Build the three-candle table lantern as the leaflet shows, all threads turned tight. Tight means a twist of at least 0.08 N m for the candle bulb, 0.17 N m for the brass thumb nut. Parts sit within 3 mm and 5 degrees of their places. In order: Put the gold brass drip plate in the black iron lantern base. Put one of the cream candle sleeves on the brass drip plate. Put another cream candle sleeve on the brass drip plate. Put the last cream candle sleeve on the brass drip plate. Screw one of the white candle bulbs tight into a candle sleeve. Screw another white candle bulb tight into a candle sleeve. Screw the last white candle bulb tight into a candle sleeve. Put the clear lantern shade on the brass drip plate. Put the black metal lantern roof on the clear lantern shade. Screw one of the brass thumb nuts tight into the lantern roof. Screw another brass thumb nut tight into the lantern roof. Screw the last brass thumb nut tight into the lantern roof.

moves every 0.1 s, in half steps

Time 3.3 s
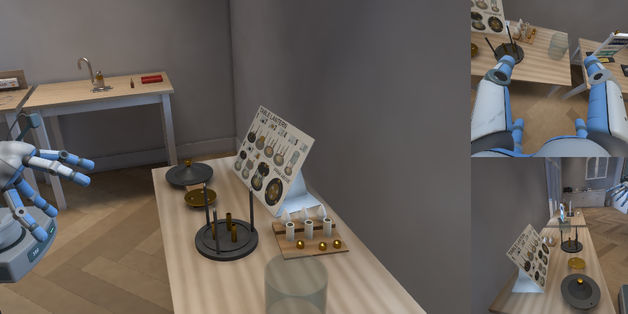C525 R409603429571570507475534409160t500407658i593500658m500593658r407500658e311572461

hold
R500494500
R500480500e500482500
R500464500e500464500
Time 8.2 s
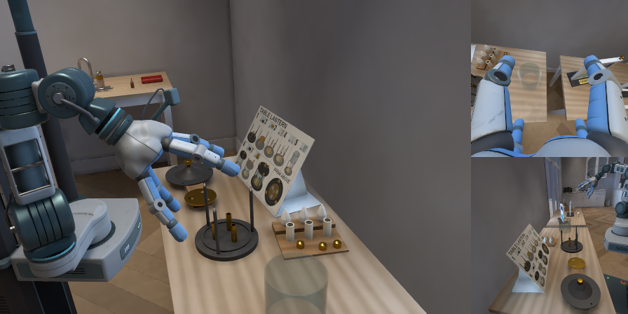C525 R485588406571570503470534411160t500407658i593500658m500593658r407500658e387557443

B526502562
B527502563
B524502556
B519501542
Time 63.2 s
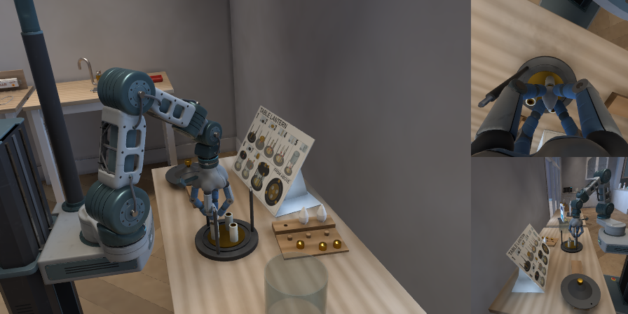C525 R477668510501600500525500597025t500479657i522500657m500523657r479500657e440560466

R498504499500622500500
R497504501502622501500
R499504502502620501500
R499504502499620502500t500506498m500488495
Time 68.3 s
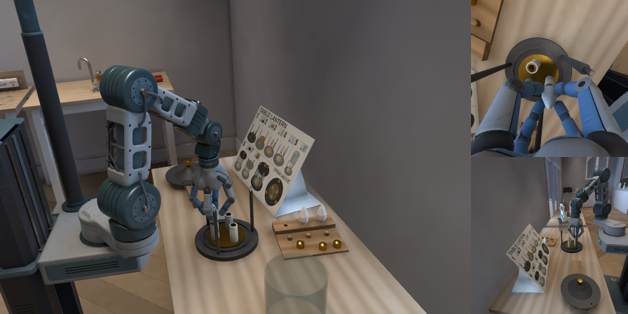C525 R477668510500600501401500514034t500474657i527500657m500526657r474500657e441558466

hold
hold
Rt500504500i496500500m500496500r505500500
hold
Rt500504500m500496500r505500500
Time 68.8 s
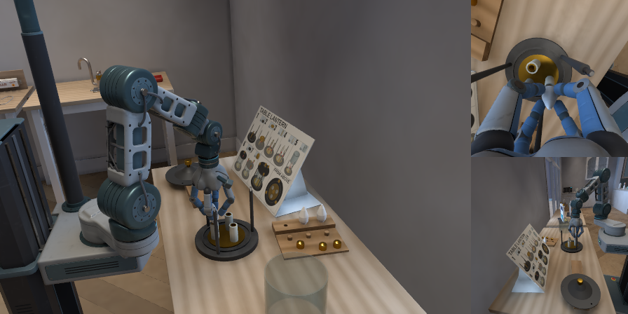C525 R477668510500600501401500515028t500477657i524500657m500524658r477500658e441558466

Rt500504500i496500500m500495500r501500500
Rt500501500i499500500m500498500r503500499
Rt500503498i494500497m500494497r508500496
Rt500506496i490500495m500489494r512500494
R500502500t500505498i492500497m500491496r510500496
R500500500500524500500i493500497e495506502
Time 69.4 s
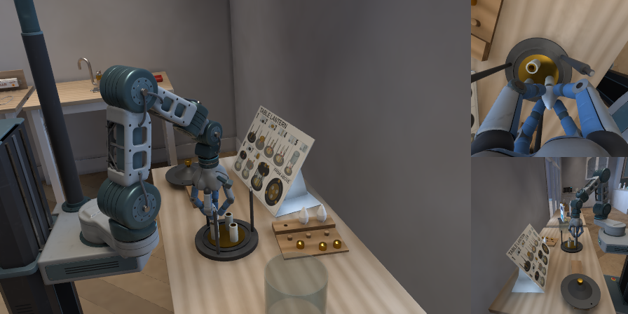C525 R477668510500600500401500517025t500478657i522500657m500522657r478500657e441558466

R500500500500568500500r508500497
R498500499500600500500t500505498i492500496r509500496
R500502500499612502500t500506497i491500496m500491495r511500495
R500502500500614500500i490500496m500489495r512500495
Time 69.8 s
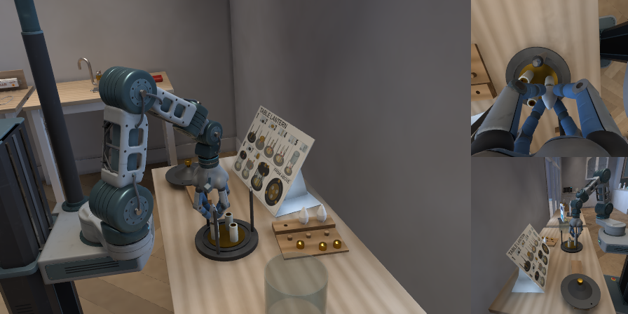C525 R477668510500600500437500577025t500478657i522500657m500522657r478500657e441559466

R500500500500614500500t500507497
R500500500500614500500i490500495
R500502500500612500500
R500500500500612500500
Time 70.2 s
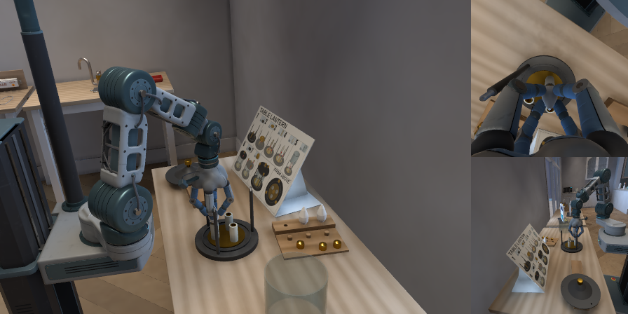C525 R477668510501600500514500599025t500478657i522500656m500522657r478500657e440559466

R500500500502614501500e494508500
R500500500502614501500
R500500500500612500500
R500502500499612502500
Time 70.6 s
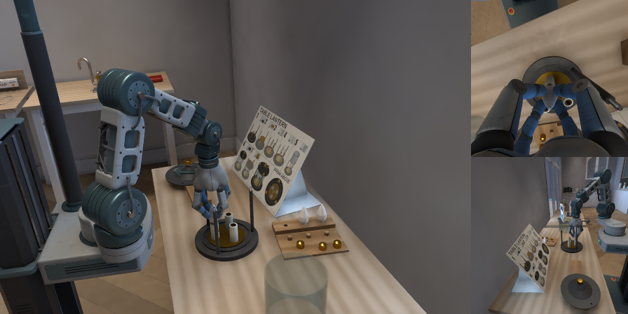C525 R477668510500600499582500557025t500478657i522500656m500522657r478500657e440560466

R500500500502614501500
R500500500502614501500
R500502500500612500500
R500502500500612500500e493508502
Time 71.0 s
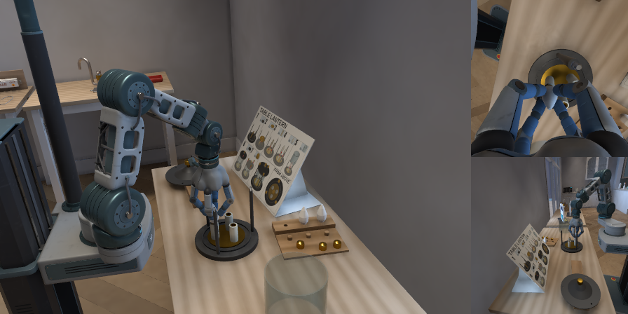C525 R477668510500600500597500478025t500478657i522500656m500522657r478500657e439560466

R500500500500614500500
R500500500500614500500
R500502500500612500500
R500502500501612498500
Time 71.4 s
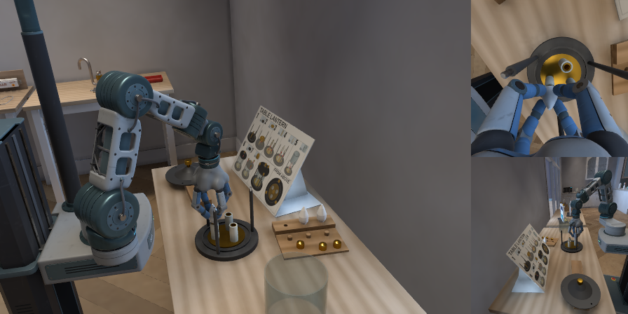C525 R477669510500600500549500413025t500478657i522500656m500522657r479500657e438561467

R500502500501614498500
R500502500500614500500
R500502500500614500500e491508501
R500502500500588500500
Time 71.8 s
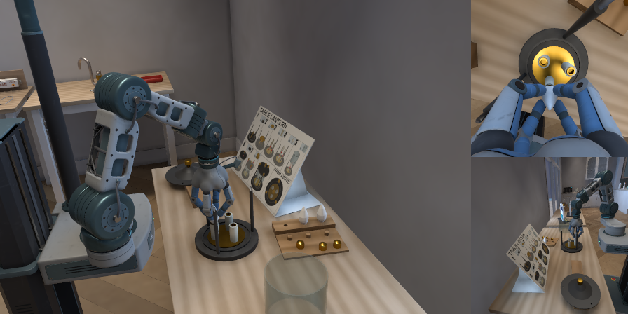C525 R477669510500600500470500404025t500478657i522500656m500522657r479500657e437562467

R500500500500544500500
hold
Rt500505498i492500497m500490496r510500495
Rt500504498i494500498m500492496r508500496
Rt500502499i497500499m500496498r504500498
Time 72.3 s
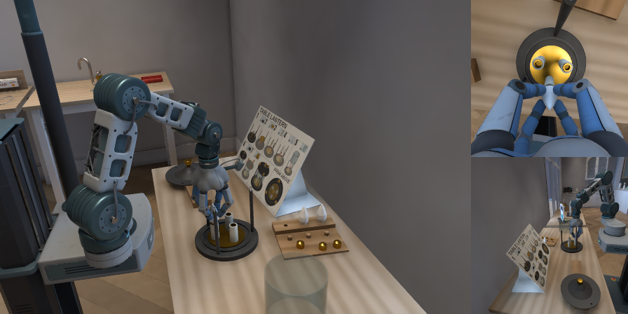C525 R477669510500600500460500408027t500478657i523500657m500523657r477500658e437563467

Rt500501500i499500500m500499500r500500501
Rt500498500i502500500m500502500r498500500
Rt500498500i502500500m500503500r498500500
hold
Rt500499500m500501500
R500500500500476500500
R500500500500432500500t500499500m500501500r498500500
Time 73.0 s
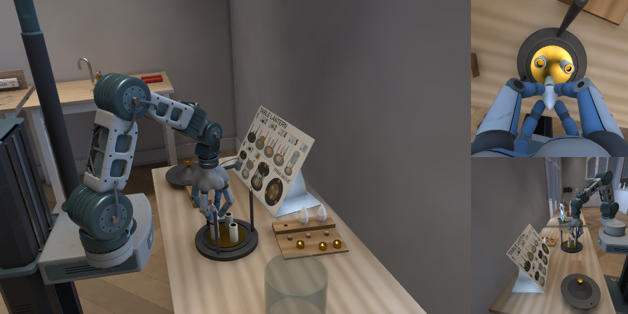C525 R477669510500600500473500404031t500475657i525500657m500525657r476500657e437563467

R500500500500400500500t500499500i501500500
R500500500500388500500t500499500r498500500
R501500498500386500500
R501500498500386500500
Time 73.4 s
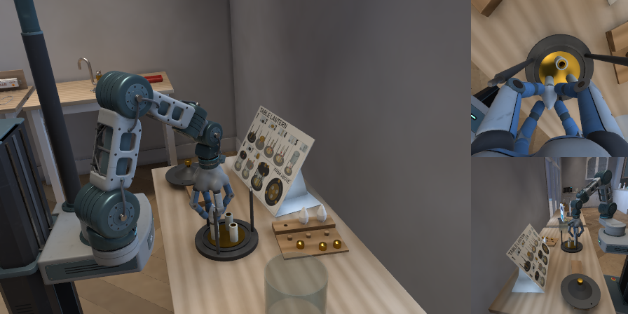C525 R477669510500600500551500414032t500475657i525500657m500526657r474500658e438561466

R499498502500388500500t500499500
R499498502500388500500e500500500
R500500500500386500500i501500500
R501500498500386500500i501500501
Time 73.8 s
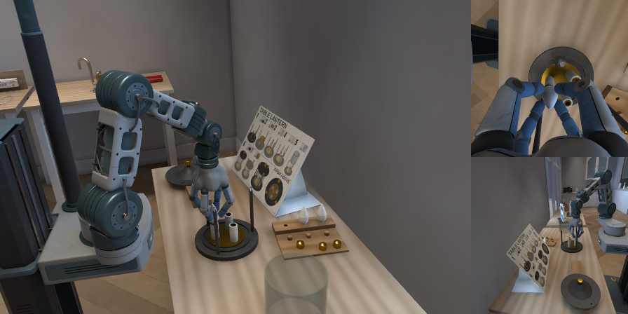C525 R477669510500600500598500480033t500474657i526500657m500526657r474500658e439561466

R502500501500388500500t500500501
R500500500500388500500
R498500499500388500500
R500498500500386500500
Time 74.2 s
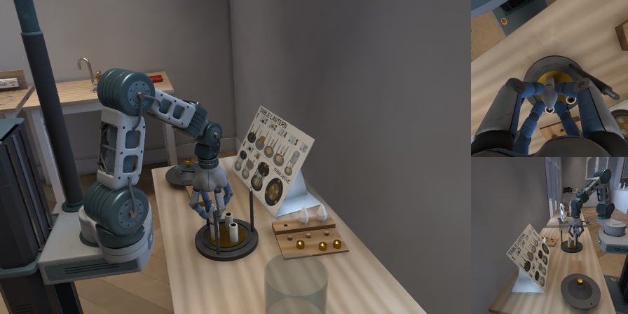C525 R477668510500600501581500558033t500474658i526500658m500526657r474500658e440560466

R500500500498386499500
R500500500498386499500
R500500500500388500500
R500500500500388500500
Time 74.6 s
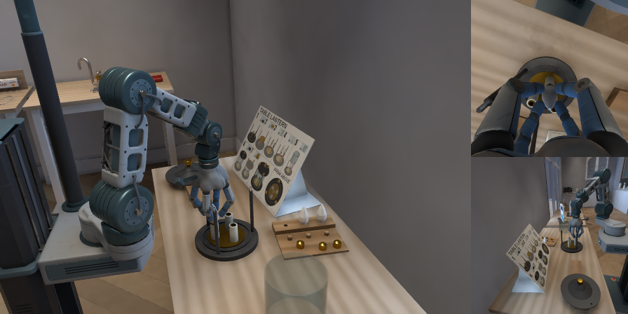C525 R477668510500600500512500599033t500474658i526500658m500526657r474500658e441559466

R500498500500388500500
R500498500500388500500e497502501
R500500500500386500500t500499500
R497500501500386500500
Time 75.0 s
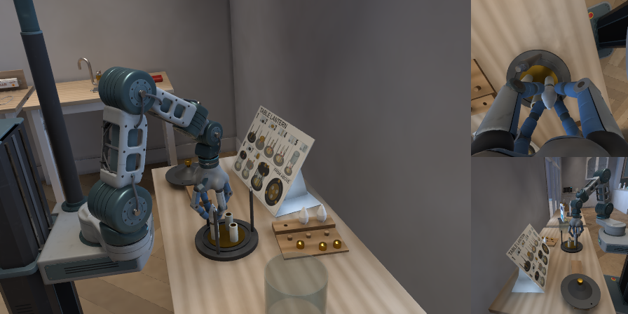C525 R477668510500600500435499576033t500474658i526500658m500526657r474500658e441559466

R501500503501386498500
R502500501501388498500
R499498497498412499500
R498498499498456499500
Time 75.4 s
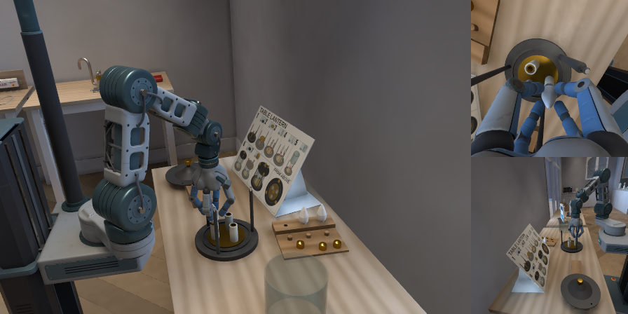C525 R477668510500600500401500516034t500473658i526500658m500526657r474500658e441559466

R500500500500488500500
hold
hold
Rt500506500i494500500m500496500r505500500
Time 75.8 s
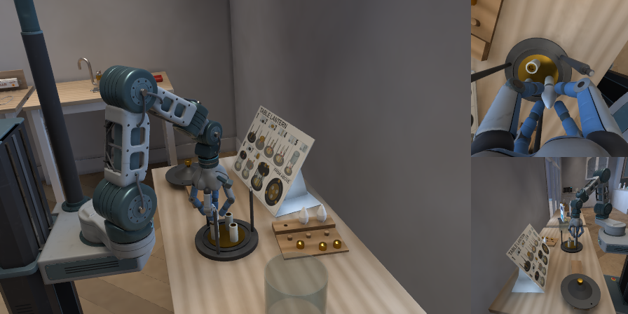C525 R477668510500600500401500515034t500474658i526500658m500526657r474500658e441558466

hold
Rt500506500i494500500m500496500r505500500
Rt500500499i499500499m500496500r501500499
Rt500503499i497500499m500499500r502500499
Rt500506497i492500496m500495497r507500497
Rt500510496i487500494m500491495r512500495
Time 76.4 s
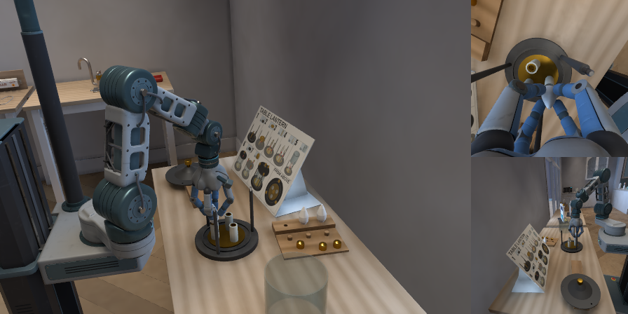C525 R477668510500600500401500515025t500478658i522500658m500522657r477500657e441558466

Rt500510495i486500493m500488494r514500494
R500500500500524500500t500509496i487500494m500489495
R500500500500568500500
R500500500500602500500
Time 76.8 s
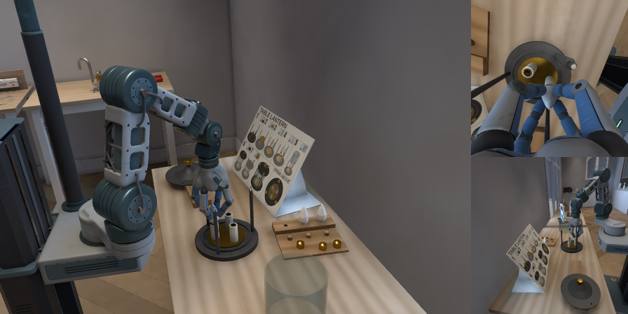C525 R477668510500600500411500545024t500479657i521500657m500522657r478500657e441559466

R500500500500612500500e494506500
R500500500500614500500
R500500500500614500500
R500500500500612500500
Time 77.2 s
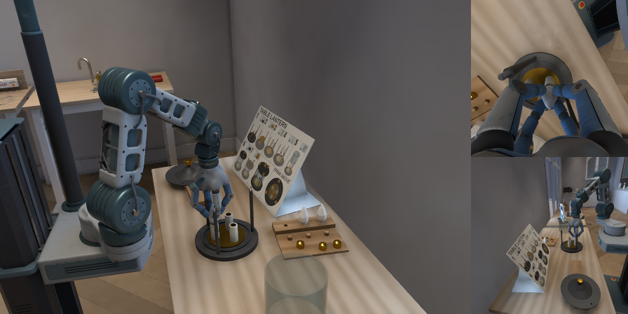C525 R477668510500600500473500596024t500479657i521500657m500522657r478500657e440559466

R500500500500612500500
R500500500500614500500
R500500500502614501500
R500500500502614501500
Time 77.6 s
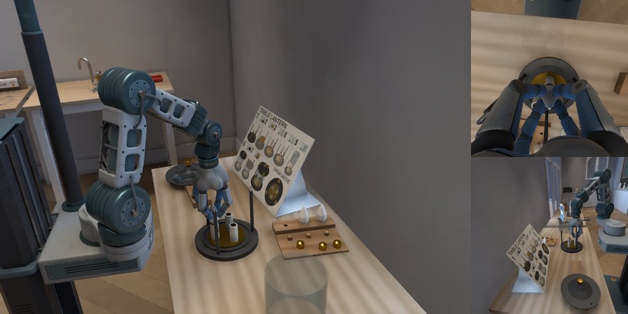C525 R477668510500600500553500585024t500479657i521500657m500522657r478500657e440559466

R500500500500614500500
R500500500500612500500e494508500
R500500500500612500500
R500500500502614501500
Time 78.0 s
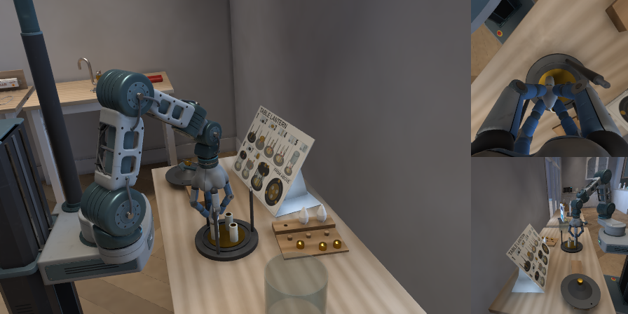C525 R477668510500600500598500518024t500479657i521500657m500522657r478500657e439561466

R500500500500614500500
R500500500500612500500
R500500500500612500500
R501500498502614501500e492506499
